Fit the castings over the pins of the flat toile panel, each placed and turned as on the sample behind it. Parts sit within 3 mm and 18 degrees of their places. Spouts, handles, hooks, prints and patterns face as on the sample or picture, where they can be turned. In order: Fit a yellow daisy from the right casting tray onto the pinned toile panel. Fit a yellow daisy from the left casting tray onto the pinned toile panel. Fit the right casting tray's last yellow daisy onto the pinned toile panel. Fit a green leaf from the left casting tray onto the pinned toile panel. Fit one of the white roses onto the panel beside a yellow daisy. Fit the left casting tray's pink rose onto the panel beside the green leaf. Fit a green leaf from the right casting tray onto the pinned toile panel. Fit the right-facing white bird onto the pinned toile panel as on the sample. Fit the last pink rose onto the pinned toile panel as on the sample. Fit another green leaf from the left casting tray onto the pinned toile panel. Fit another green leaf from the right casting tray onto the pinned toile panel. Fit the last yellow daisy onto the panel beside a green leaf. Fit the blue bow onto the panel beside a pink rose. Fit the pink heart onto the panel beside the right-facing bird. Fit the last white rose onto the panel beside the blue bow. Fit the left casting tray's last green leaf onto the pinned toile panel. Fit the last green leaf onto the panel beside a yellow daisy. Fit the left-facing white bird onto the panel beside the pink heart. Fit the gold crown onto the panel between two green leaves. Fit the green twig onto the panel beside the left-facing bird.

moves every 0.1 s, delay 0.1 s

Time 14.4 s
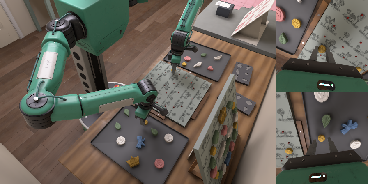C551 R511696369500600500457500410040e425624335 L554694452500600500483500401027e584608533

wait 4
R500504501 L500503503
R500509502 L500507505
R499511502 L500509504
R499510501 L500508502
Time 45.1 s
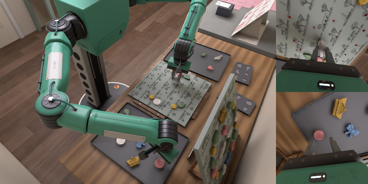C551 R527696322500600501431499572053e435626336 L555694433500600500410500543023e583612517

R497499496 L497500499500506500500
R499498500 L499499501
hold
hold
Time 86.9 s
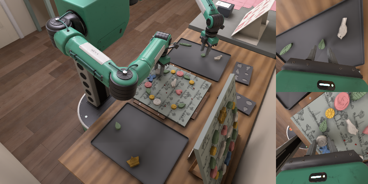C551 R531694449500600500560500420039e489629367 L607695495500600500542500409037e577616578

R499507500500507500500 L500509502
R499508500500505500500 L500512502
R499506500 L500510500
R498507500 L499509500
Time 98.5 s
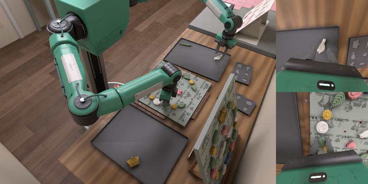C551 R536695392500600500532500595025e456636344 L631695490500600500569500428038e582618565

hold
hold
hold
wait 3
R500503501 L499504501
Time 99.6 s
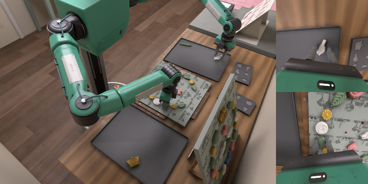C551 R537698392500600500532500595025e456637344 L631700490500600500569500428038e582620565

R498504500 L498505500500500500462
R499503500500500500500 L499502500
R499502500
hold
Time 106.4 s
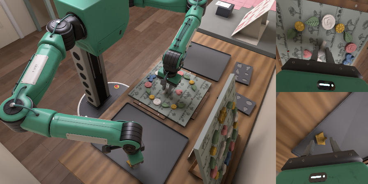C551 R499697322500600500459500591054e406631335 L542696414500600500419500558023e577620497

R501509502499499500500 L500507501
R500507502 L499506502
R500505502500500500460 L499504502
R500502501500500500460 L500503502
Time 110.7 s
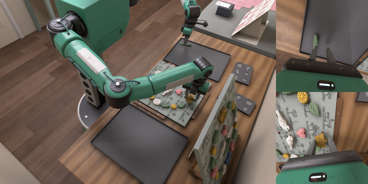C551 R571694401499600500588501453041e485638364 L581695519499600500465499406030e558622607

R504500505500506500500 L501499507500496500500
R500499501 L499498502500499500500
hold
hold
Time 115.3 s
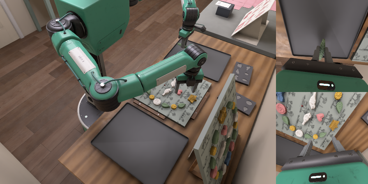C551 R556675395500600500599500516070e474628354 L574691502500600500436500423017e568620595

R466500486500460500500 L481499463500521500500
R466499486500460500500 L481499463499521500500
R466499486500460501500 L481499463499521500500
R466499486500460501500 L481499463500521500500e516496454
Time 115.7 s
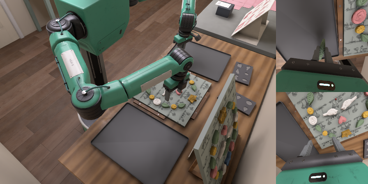C551 R542675389500600500572500569070e461629346 L566691486500600500415500447017e577619578

R466499486500460500500 L482499463500521500500
R466499485500460500500 L482499463500521500500
R466499486500460500500 L481499463500521500500
R467500487500460500500 L481499463499521500500
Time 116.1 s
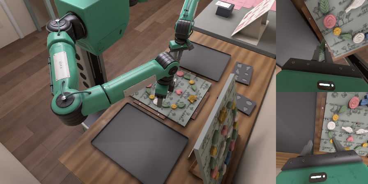C551 R528675382500600500521500598070e447628340 L559691469500600501403500476017e583618559

R467500486500460500500 L481499464499521500500e504498456
R466499486500460501500e465498493 L482500464500521500500
R466499486500460501500e464496494 L482499464500521500500
R466499487500460500500e464496496 L482501464499521500500
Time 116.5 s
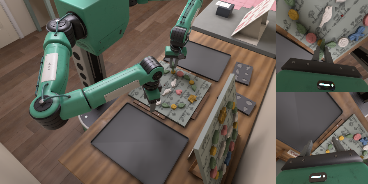C551 R513675376500600500462500593070e432628336 L552691453500600501400500508017e585617539

R466500487500460500500 L482504464499521500500
R468499487500461501500 L482505464499521500500
R468499488500462501500 L483506466500520500500
R472499490500467500500 L486505471500517500500
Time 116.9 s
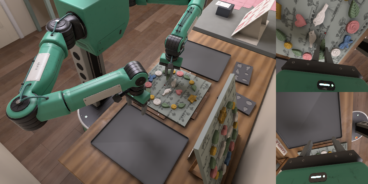C551 R499675370500600500417500556070e415627334 L545693437500600500408500539017e584619521

R478499492500473500500 L488503477499514500500
R486499495500482500500 L492501485499509500500
R493498498500491500500 L496500493499505500500
R497498501499496501500
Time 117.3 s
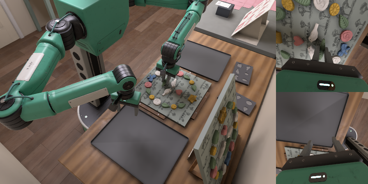C551 R491675366500600500403500524070e404627335 L540694428500600500416500555017e581621509

L499499501
R500499501500500500500
hold
hold
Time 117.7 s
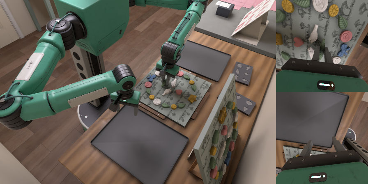C551 R491675366500600500403500522070e403627335 L540694427500600500417500556017e581621508

hold
R500499502 L501499502
R501499504 L501500503
L501500503
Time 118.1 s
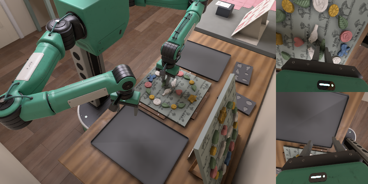C551 R491675366500600500403500522070e403627335 L540694428500600500417500556017e581621508

hold
hold
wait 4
L498503499
L497507497500501500500
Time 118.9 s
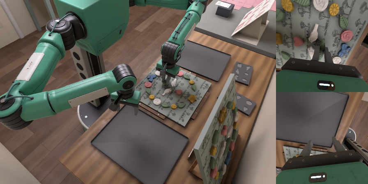C551 R491675366500600500403500522070e404627335 L541694428500600500417500556017e581621509

L497508498
L499507500
L500506502e499500497
L500505502e499501498
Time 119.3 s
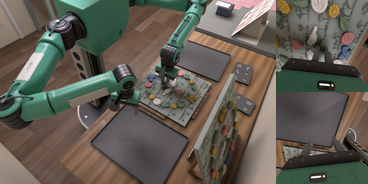C551 R491675366500600500403500522070e404627335 L540698427500600500417500556017e581623507

L500503501
L500503501
hold
hold
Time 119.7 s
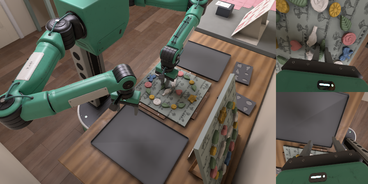C551 R491675366500600500403500522070e404627335 L540700427500600500417500556017e581624507

L500500501500500500510
hold
L500500501
hold
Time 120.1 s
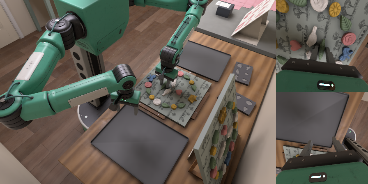C551 R491675366500600500403500522070e404627335 L540700427500600500417500556027e581624507

L500491501
L500475502
L501462505
L505458510500499500500
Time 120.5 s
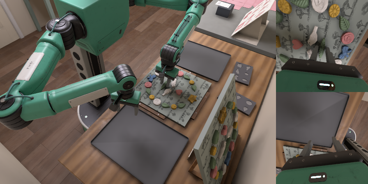C551 R491675366500600500403500522070e404627335 L540695427500600500417500556027e581621507

L511461520500497500540e505477523
L519467532500495500540e507479536
L524475541500494500531
L526484545500493500500
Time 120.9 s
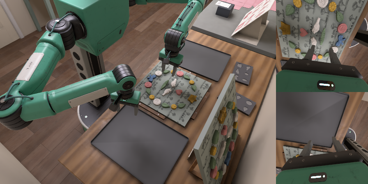C551 R491675366500600500403500522070e404627335 L545679435500600500415500553061e583612518

L527492546500493500500
L528497547500493500500e501500554
L528499547500493500500e498500555
L528499547501492500500
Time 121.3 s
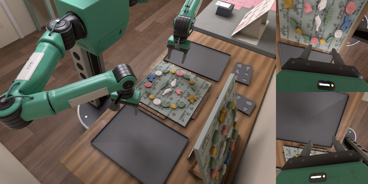C551 R491675366500600500403500522070e404627335 L556675454500600499410500544070e585611542

L528499547501492500500
L527500546500493500500
L527500546500493500500
L526499545501493500500e485504546
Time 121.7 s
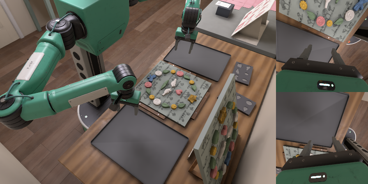C551 R491675367500600500403500522070e404627335 L568675474500600499406500533070e581613566

L523499540501494500500e485503538
L519499532500495499500e486502531
L513500522500496499500
L507498512
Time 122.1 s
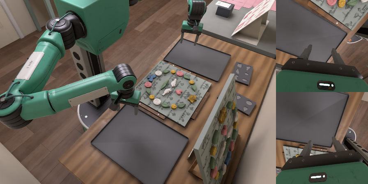C551 R491675367500600500403500522070e404627335 L578675491500600500403500524070e574614584

L503499505
hold
hold
hold
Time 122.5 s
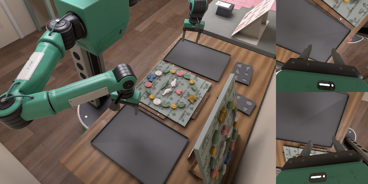C551 R491675367500600500403500522070e404627335 L580675495500600500403500523070e572615587

hold
hold
L498499500
hold
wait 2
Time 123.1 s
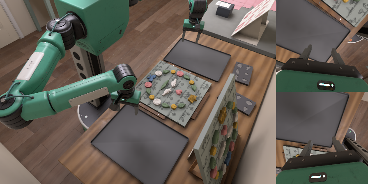C551 R491675367500600500403500522070e404627335 L579675494500600500403500523070e573615587

hold
hold
hold
hold
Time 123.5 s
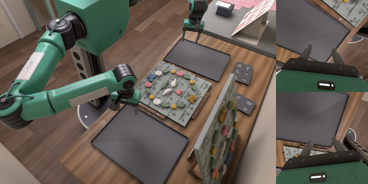C551 R491675367500600500403500522070e404627335 L579675494500600500403500523070e573615587

hold
hold
hold
hold
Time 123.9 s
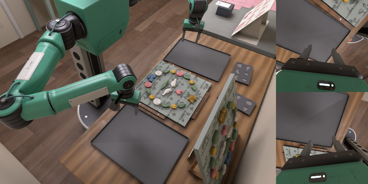C551 R491675367500600500403500522070e404627335 L579675494500600500403500523070e573615587

done
